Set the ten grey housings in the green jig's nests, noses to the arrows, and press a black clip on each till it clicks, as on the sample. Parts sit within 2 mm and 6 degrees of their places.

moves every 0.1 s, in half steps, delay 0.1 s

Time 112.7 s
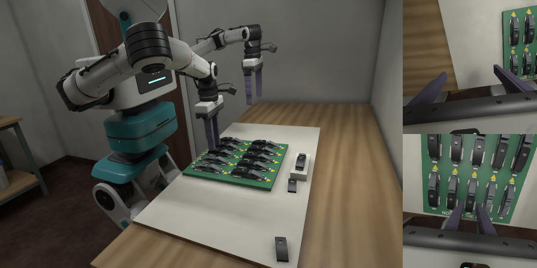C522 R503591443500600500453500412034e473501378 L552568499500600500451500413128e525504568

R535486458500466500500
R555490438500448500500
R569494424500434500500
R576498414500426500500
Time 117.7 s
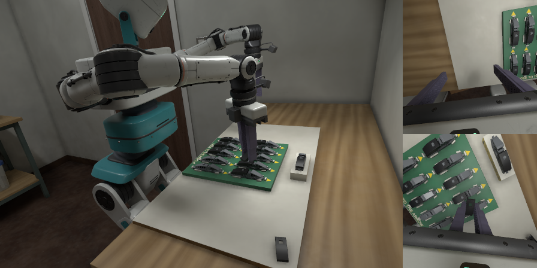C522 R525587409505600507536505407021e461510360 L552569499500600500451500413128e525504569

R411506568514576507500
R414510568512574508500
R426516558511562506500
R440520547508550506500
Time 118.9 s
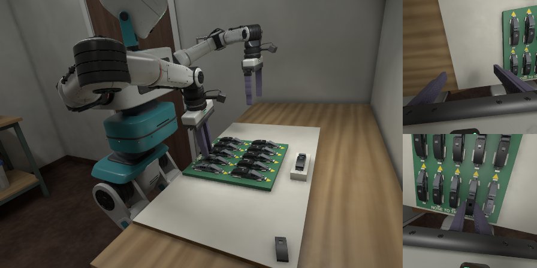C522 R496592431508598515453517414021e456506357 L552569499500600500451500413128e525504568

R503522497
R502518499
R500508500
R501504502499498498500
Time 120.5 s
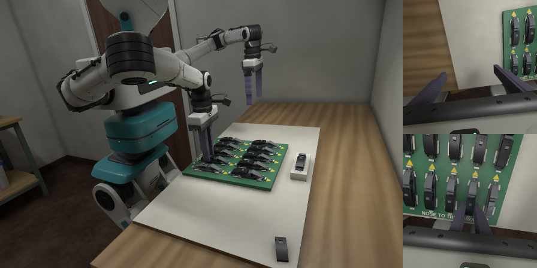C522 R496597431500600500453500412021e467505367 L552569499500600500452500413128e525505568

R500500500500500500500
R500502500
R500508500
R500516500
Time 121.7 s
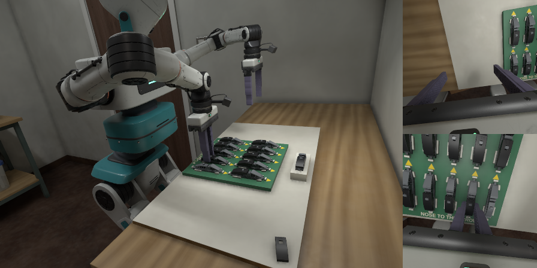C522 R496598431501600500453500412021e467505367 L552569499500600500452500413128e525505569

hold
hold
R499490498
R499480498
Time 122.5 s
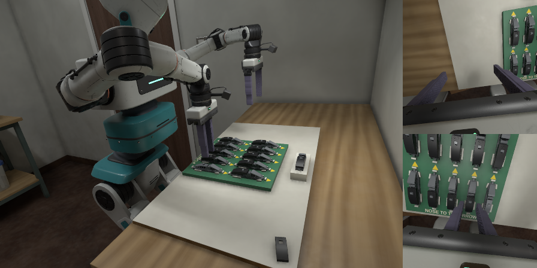C522 R496591431500600500453500412034e465502366 L552568499500600500451500413128e525504568

R517486450498472501500
R526490424498458501500
R532496403501446502500
R535498392500440500500
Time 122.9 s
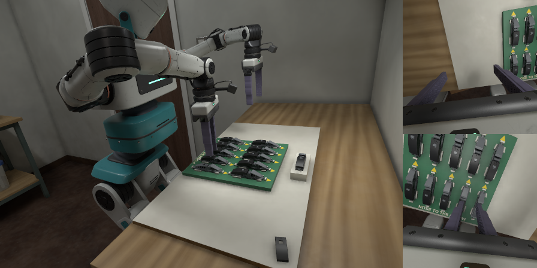C522 R500587421500600500472500404034e459503360 L552569499500600500451500413128e525504568

R538500389499438498500
R539500391499438498500e462512472
R538500389500438500500
R538500389500436500500
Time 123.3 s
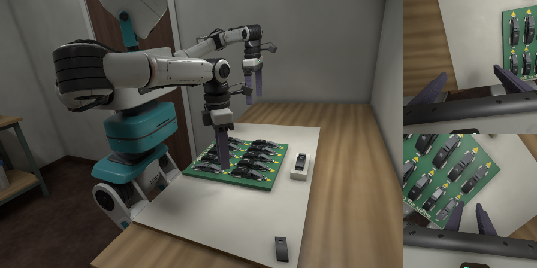C522 R508587397500600500517500401034e449507351 L552569499500600500451500413128e525505569

R538502389499436498500
R538500389497438500500
R538500389497438500500
R539502391499436498500
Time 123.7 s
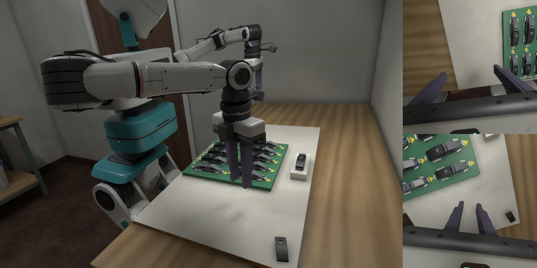C522 R516587375500600501555501417034e446511349 L552568499500600500451500413128e525505569

R538508392499438498500
R538512395499440498500
R533520410499448498500
R526526429497458497500
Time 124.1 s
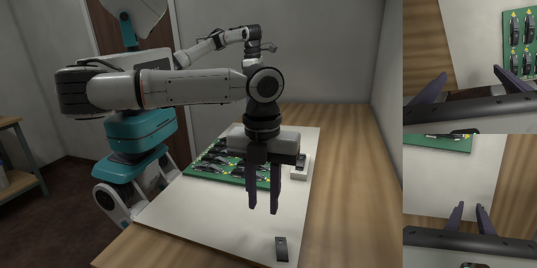C522 R525588348499600501590501456034e450516350 L552568499500600500451500413128e525505568

R518524454497472497500
R513516475497484500500
R508508491
R503504497499498498500
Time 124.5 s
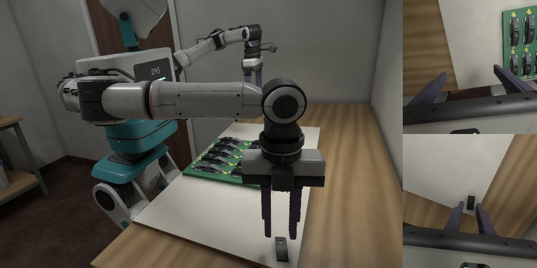C522 R528593337500600501597501477034e456520354 L552568499500600500451500413128e525504568

hold
hold
R500512500
R500524500498498501500
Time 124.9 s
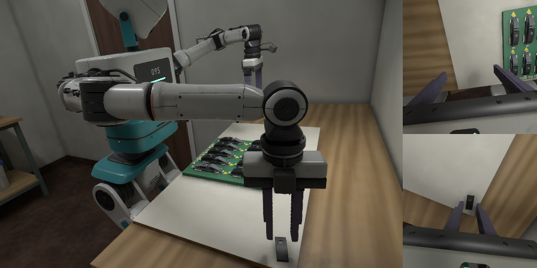C522 R529594336500600501597500478034e456520353 L552568499500600500451500413128e525504568

R499532498
R500530500
R500526500
R500520500
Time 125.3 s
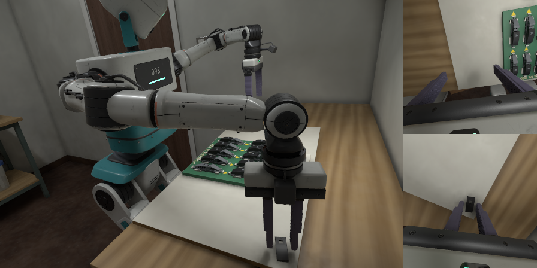C522 R529600336500600500598500479034e456523354 L552569499500600500451500413128e525505568

R500514500
R501508502502500499466
hold
hold
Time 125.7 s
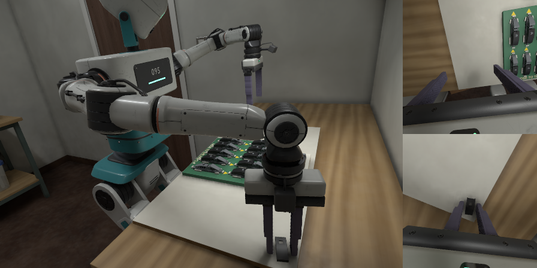C522 R529603336500600500598500478034e456525354 L552569499500600500451500413128e525505568

hold
hold
hold
R499498498
R499490498
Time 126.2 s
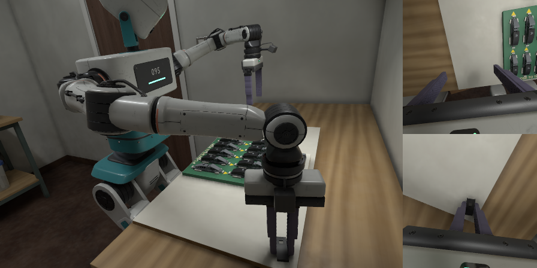C522 R529603336500600501598500478021e456525354 L552569499500600500451500413128e525505568

R500480500
R500466500
R500456503
R494452511500506500500
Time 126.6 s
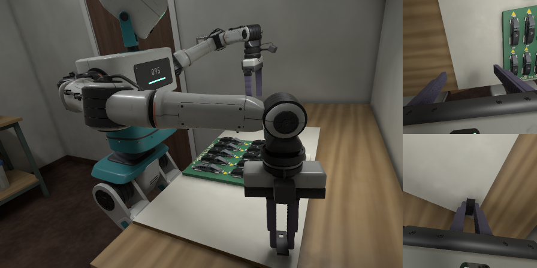C522 R529597336500600500598500478021e456523353 L552569499500600500451500413128e525505568

R487456525500516500500
R476464551503534500500e464468481
R464474577506550500500
R454484596507562499500
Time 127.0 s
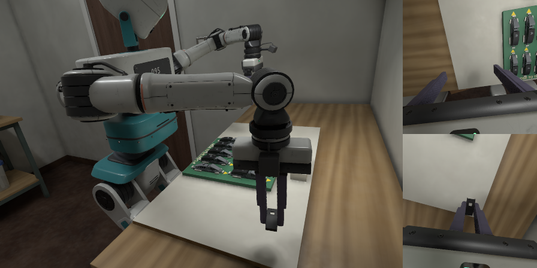C522 R525589344501600501592499460021e451517351 L552569499500600500451500413128e525504568

R449494609510568499500
R446498614511570501500
R446500614510572502500
R448500613510572502500e479486494
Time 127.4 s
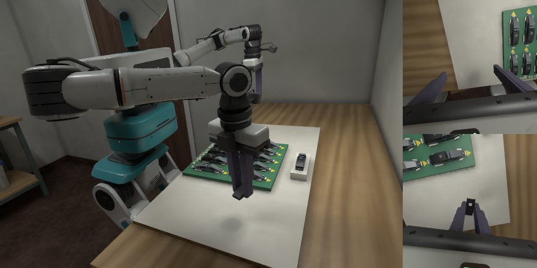C522 R514587368504600505561502421021e440513345 L552569499500600500451500413128e525504568

R448500613511572504500e483484496
R446500614512572505500e492486499
R446502614512572505500
R448506613512570505500
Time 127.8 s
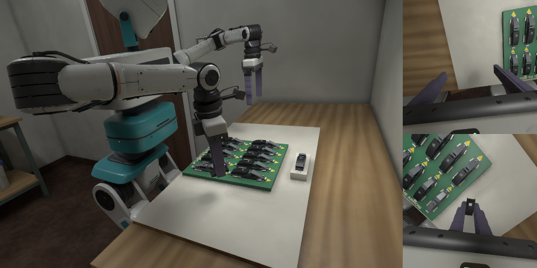C522 R503587389506599509517508402021e436510345 L552569499500600500452500413128e525504568

R451510607512568505500
R457516594511558506500
R465520576510546505500
R477518550507532505500
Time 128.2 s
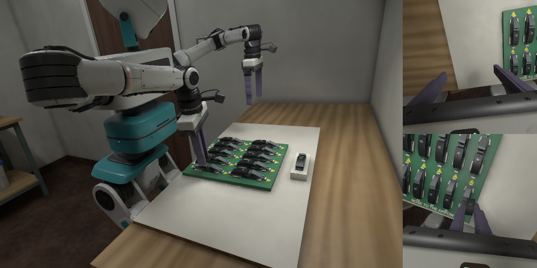C522 R493589412508599513468515406021e440508347 L552568499500600500452500413128e525505568

R488512526504518502500
R496506511
R498502504501502502500
hold
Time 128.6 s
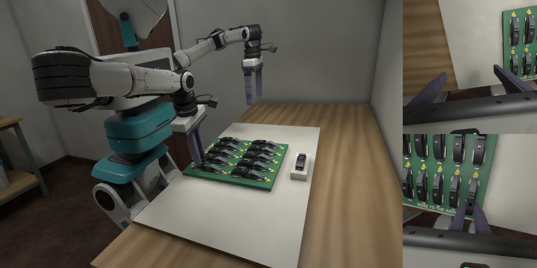C522 R489592419508599515453517413021e443509348 L552569499500600500451500413128e525505568

hold
R502512499e503500500
R503524497e506506500
R502520499e503504500
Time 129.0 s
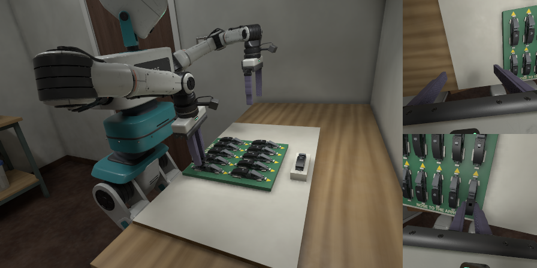C522 R489593419508599515453517413021e444509348 L552568499500600500451500413128e525504568

R501508502e503504500
Re503502500
R503500503
R503502503
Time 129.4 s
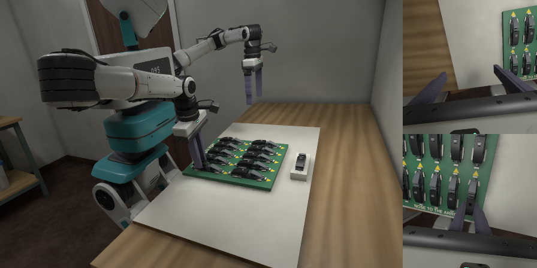C522 R490595419508599515453517413021e444510348 L552568499500600500451500413128e525504568

hold
R501502502
R501504502496500501500
R500506500490500504500
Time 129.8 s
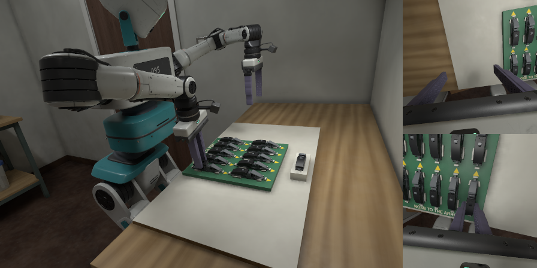C522 R490596420508599514453516413021e445510349 L552568499500600500451500413128e525504568

R500508500485500508500
R500510500482500510500
R500508500484500509500
R500502500491500505500
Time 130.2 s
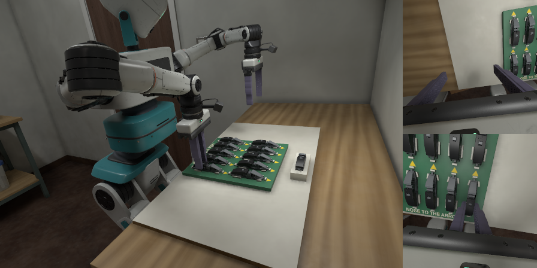C522 R490597420501600503452503412021e453508354 L552569499500600500452500413128e525504568

hold
R500500500500500500500
hold
R500502500
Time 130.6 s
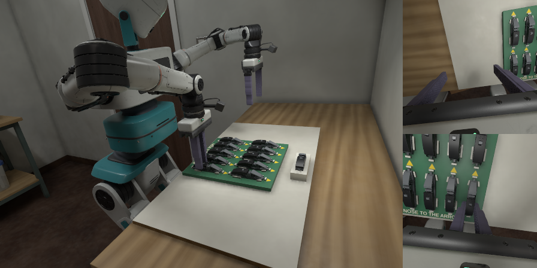C522 R490597420500600500452500412021e456507356 L552568499500600500451500413128e525504568

R500510500
R500518500
R500524500
R500530500
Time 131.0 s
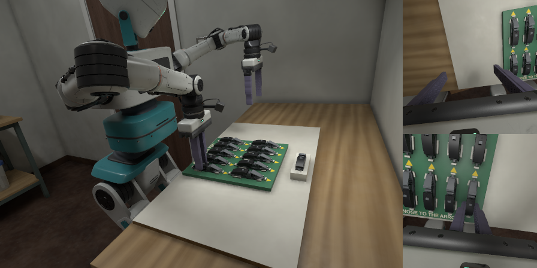C522 R490598420501600500452500412021e456508356 L552568499500600500451500413128e525504568

R500530500
hold
R500516500
R500504500500500503513
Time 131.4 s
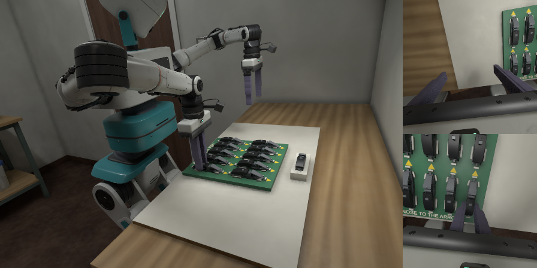C522 R490598419501600500452500412021e456508356 L552568499500600500451500413128e525504568

R500502500
hold
hold
hold
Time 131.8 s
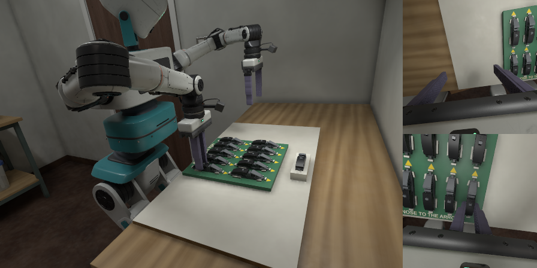C522 R490598419500600499452499412031e457508357 L552568499500600500452500413128e525504569

hold
R498498501
R498490501e496486501
R500480500
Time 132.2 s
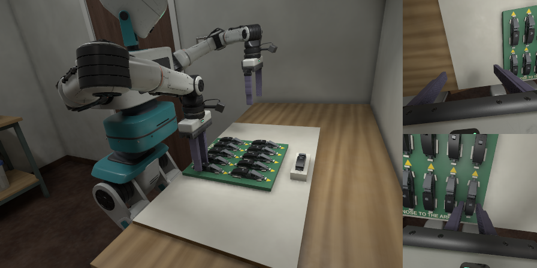C522 R490598420500600500452500412034e457508356 L552568499500600500451500413128e525504569

R500466500
R500456497
R498460489
R496468474500500500540
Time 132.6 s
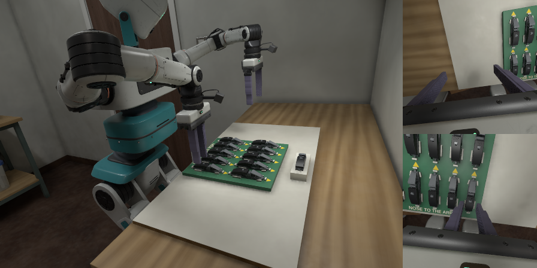C522 R490590419500600499452500412034e455503356 L552568499500600500451500413128e525505568

R493466447500500500540
R490460419500500500540
R486456400501500502540
R484456388500500500540
